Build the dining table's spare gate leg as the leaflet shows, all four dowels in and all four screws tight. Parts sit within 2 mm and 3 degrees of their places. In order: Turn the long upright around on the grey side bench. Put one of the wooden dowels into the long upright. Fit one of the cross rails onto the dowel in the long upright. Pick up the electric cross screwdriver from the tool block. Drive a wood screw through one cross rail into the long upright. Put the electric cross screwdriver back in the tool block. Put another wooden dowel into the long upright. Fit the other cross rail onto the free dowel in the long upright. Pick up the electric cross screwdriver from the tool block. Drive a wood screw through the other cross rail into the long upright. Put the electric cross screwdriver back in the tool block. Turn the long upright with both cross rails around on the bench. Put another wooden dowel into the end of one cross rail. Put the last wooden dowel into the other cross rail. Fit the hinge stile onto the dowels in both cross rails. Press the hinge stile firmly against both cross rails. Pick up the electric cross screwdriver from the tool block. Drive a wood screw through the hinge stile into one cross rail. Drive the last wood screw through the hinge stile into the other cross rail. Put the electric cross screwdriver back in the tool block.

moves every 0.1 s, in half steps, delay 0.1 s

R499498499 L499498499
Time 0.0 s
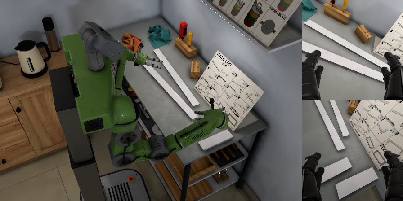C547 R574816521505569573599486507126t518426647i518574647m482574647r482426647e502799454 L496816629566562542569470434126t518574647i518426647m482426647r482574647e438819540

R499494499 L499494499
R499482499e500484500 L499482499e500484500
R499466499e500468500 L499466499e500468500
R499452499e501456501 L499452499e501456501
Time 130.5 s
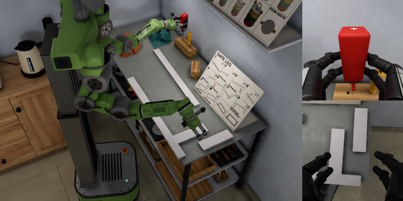C547 R555828505532593519552500414090t518447647i518553646m482553647r482447646e459783501 L554811728585524548549501413034t519526645i518476643m482477643r482527645e454787638

Li498558455m498557452r498439454
L499496496500500500500i498558455m498557452r497439454
Li498558455m498557452r497439454
Li498558455m498557452r497439454
R499502496 Li497558455m498557452r497439454
Li497558455m498557452r497439454
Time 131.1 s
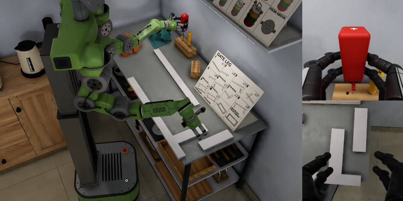C547 R555828505532593519552500414090t518447647i518553646m482553647r482447646e459783501 L555811728585524548549501413034t519526645i518476643m482477643r482527645e454787638

Li497558455m498557452r497439454
Li497558455m498557452r497439454
Li497558455m498557452r497439454
Li497558455m498557452r497439454
L497498503i497558455m498557452r497439454
L494500511501498499500i497558455m498557452r497439454
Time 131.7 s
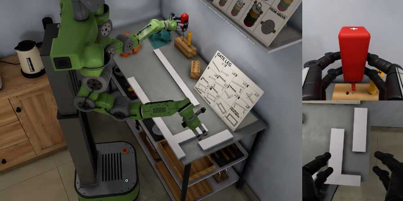C547 R555829504532593519552500414090t518447647i518553646m482553647r482447646e459783501 L555811728585524548549501413034t519526645i518476643m482477643r482527645e454787638

L492500518i497558455m498557452r497439454
L494500520501498499500i497558455m498557452r497439454
L494502514i497558455m498557452r497439454
L496504504i497558455m497557452r497439454
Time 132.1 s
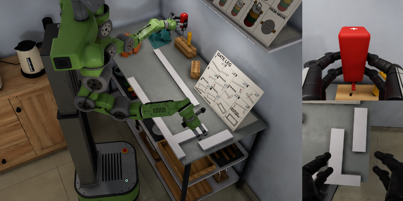C547 R555829504532593519552500414090t518447647i518553646m482553647r482447646e459783501 L554812732584523549550501413034t519526645i518476643m482477643r482527645e454787640

L496508498i497558455m497557452r497439454
L497512497i497558455m497557452r497439454
L497516497i497558455m497557452r497439454
L499520496i497558455m497557452r497439454
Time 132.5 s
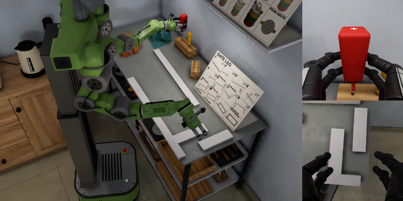C547 R555829504532593519552500414090t518447647i518553646m482553647r482447646e459783501 L553815733584523549550501413034t519526645i518476643m482477643r482527645e455789641

L497528497i497558455m497557452r497439454
L497532497t500454472i497558455m497557451r497439454
L497534497i497558455m497557451r497439454
L497534497i497558455m497556452r497439454
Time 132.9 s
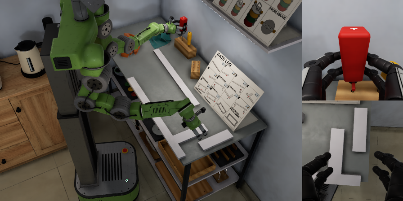C547 R555829504532593519552500414090t518447647i518553646m482553647r482447646e459783501 L554820733584523549550501413034t519526645i518476643m482477643r482527645e455791641

L497530497i497558455m497556452r497439454
L497524497i497558455m497556452r497439454
Re507528499 L497516497i497558455m497556452r497439454e503502503
L497510497i497558455m497556452r497439454
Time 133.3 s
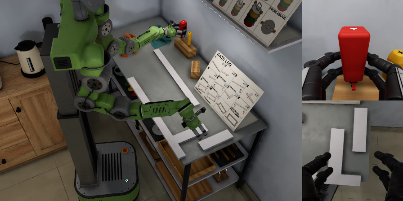C547 R555829504532593519552500414090t518447647i518553646m482553647r482447646e459785501 L554828733584523549550501413034t520526644i518476643m482477643r482527645e456794642

Li497558455m497556452r497439454
R499498496 Li497558455m497556452r497439454
L497496497i497558455m497556452r497439454
Li497558455m497556452r497439454
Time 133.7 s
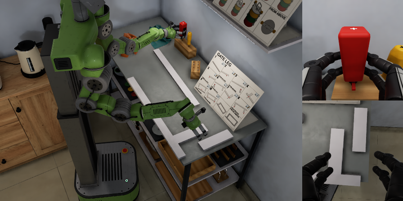C547 R555829504532593519552500414090t518447647i518553646m482553647r482447646e459786501 L553830732584523549550501413034t520526644i518476643m482477643r482527645e456794642

Li497558455m497556452r497439454
Li497558455m497556452r497439454
Li497558455m497556452r497439454
L497494494i497558455m497556452r497439454
Li497558455m497556452r497439454
L497494494i497558455m497556452r497439454
R497498497 Li497558455m497556452r497439454
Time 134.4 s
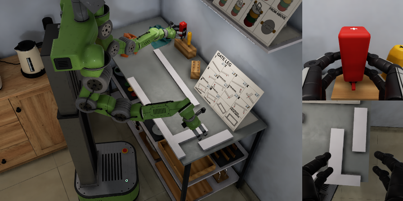C547 R555829504532593519552500414090t518447647i518553646m482553647r482447646e459786501 L553830732584523549550502413034t520526644i518476643m482477643r482527645e456794642

Li497558455m497556452r497439454
Lt500461480i498551467m498550464r498446466
Lt500484495i498523492m498524491r498476492
Lt500501500i500500501m500500501r500500501
Lt500501500i500499500m500499500r500501500
Lt500501500i500499500m500499500r500501500
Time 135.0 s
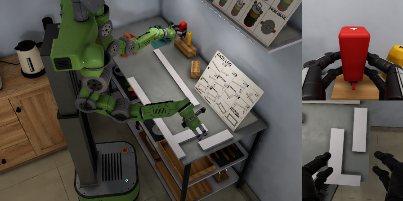C547 R555829504532593519552500414090t518447647i518553646m482553647r482447646e459786501 L553830732584523549550502413037t520527645i518474644m482475644r482528646e456794642

Lt500501499i500499499m500500499r500501499
Lt500504500i500495500m500495500r500505500
Lt499513501i500487501m500486501r500513500
Lt499513502i500487502m500484502
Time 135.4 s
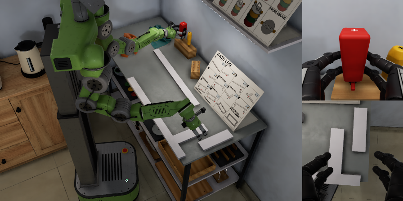C547 R555829504532593519552500414090t518447647i518553646m482553647r482447646e459786501 L553829732584523549550501413045t520531645i518470644m482471644r482532646e456794642

Lt499508501m500489502r500508501
Lm500496501
hold
hold
Li500499500
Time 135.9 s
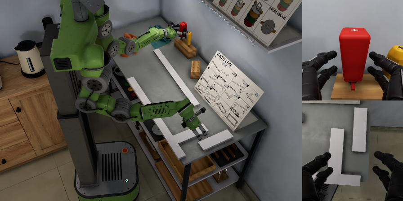C547 R555829504532593519552500414090t518447647i518553646m482553647r482447646e459786501 L553829732584523549550501413067t518542646i518459646m482458646r482542647e456794642

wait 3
L486494491
L474492484
L461488476
L451486471501500499500
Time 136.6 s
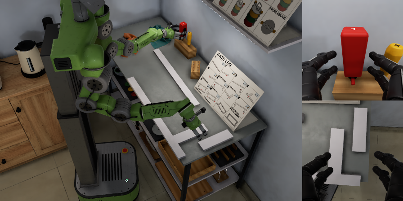C547 R555829504532593519552500414090t518447647i518553646m482553647r482447646e459786501 L549828729584524549550501413067t518542646i518458646m482458646r482542647e452795638

L446486468
L447486470
L456488473
L465490480
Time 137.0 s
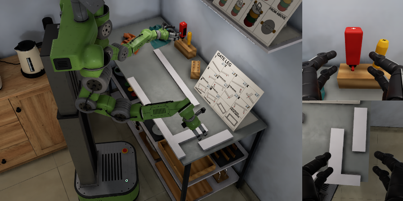C547 R555829504532593519552500414090t518447647i518553646m482553647r482447646e459786501 L538826723584523549550502414067t518542646i518458646m482458646r482542647e444798629

L479494489
hold
L499498499
hold
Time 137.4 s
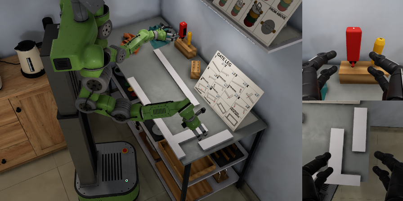C547 R555829504532593519552500414090t518447647i518553646m482553647r482447646e460786501 L536826722584523549550502413067t518542646i518458646m482458646r482542647e442798627

hold
L497498497
L502500485500504500500t500496500i500504500m500504500r500496499
L511502462500512500500t500487499i500518498m500518498r500482498
L522506433500520500500t500499500i500502500m500501500r500499500
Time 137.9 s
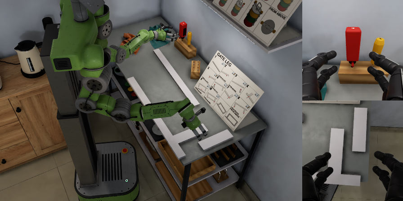C547 R555829504532593519552500414090t518447647i518553646m482553647r482447646e459786501 L536826721585523548549502413066t518541646i518459646m482459646r482542647e442799627

L533510406499526501500t500501500i500499500m500499500r500501500
L539510390499532501500i500493501
L542512381499536501500r500502500
L544512380500538500500
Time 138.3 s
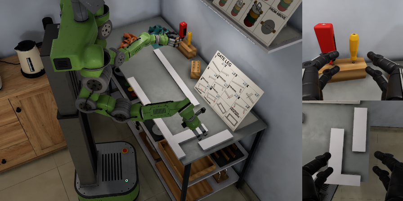C547 R555829504532593519552500414090t518447647i518553646m482553647r482447646e459786501 L544828700592524530530501405059t518538646i518463646m482463646r482538646e440801620

L544512380500538500500
L542512381499538501500
L542514384499538501500
L538512394497534500500
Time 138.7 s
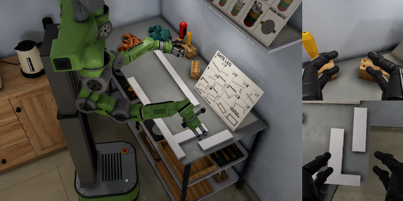C547 R555829504532593519552500414090t518447647i518553646m482553647r482447646e459786501 L554831674597526505505501400060t518538646i518462646m482463646r482538646e440802617

L531508413497528500500
L520504440500520500500
L509502472
L500500492
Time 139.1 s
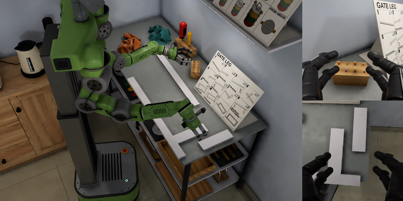C547 R555829504532593519552500414090t518447647i518553646m482553647r482447646e459786501 L560833659596526489489500401060t518538646i518462646m482463646r482538646e442802616

L499498499
hold
L504500499t500495500i500505500m500505500r500495500
L514506498t500490500i500511500m500510500r500489500
L521512496t500488500i500512500m500512500r500488500
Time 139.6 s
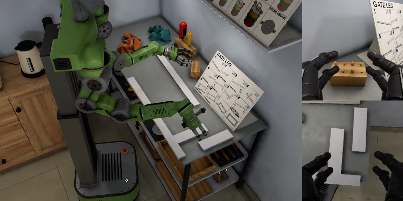C547 R555829504532593519552500414090t518447647i518553646m482553647r482447646e459786501 L561834658596526488487500401058t518537646i518462646m482463646r482537646e443802616

L527518497499502501500t500489500i500512500m500512500r500488500
L526522495t500489500i500512500m500511500r500488500
L520522495500500500500t500490500i500511500m500511500r500489500
L513520496t500489497i500516495m500516495r500484495
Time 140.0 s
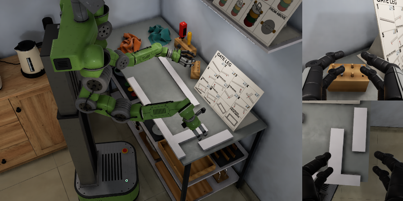C547 R555829504532593519552500414090t518447647i518553646m482553647r482447646e459786501 L567838657596526487486499401026t518521646i518478647m482478646r482521647e448803619

L506518497t500499500i500501500m500500501r500499500
L501518499t500500501i500501500m500501500r500499500
L499516499t500484493i500523489m500522489r500477489
L500512500t500500501i500499501m500500501r500501501
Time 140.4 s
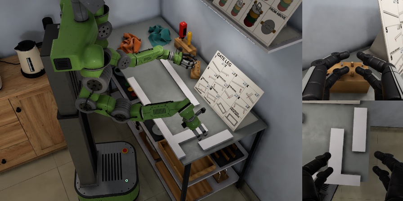C547 R555829504532593519552500414090t518447647i518553646m482553647r482447646e459786501 L568842657596526487487499401015t518516646i518485646m482484646r482515646e449803620

L499512499t500503502i500495503
L497512497i500489505m500489505r500512505
Lt500503501m500493503
Lm500498501r500502501
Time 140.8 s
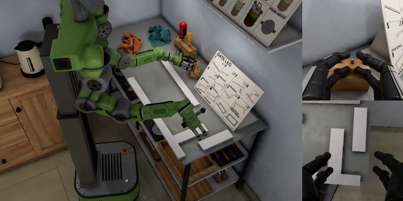C547 R555829504532593519552500414090t518447647i518553646m482553647r482447646e459786501 L568844656596526487487500401012t518515647i518486646m482486646r482514646e450804620

Lr500499500
hold
hold
L499500501
L500500503
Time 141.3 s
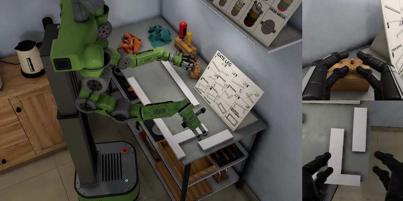C547 R555829504532593519552500414090t518447647i518553646m482553647r482447646e459786501 L568845656596526487487500401015t518516647i518485647m482485647r482516647e450804620

Lm500498500
L499500501
Lm500497500
Lm500496501
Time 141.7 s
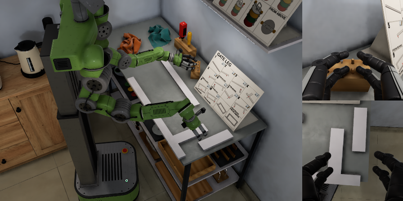C547 R555829504532593519552500414090t518447647i518553646m482553647r482447646e459786501 L568845657596526487487500401015t518516647i518485647m482486646r482515647e450804621

Lm500496501
hold
Lm500495501
hold
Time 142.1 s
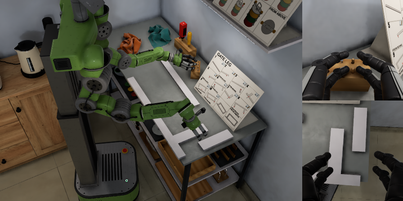C547 R555829504532593519552500414090t518447647i518553646m482553647r482447646e459786501 L568845657596526487487500401015t518516647i518485647m482486646r482515647e450804621

L499498499t500499500i500501500r500499500
L499498496t500495500i500505500m500503501r500494500
hold
L499498499t500495500i500505500m500505500r500494500
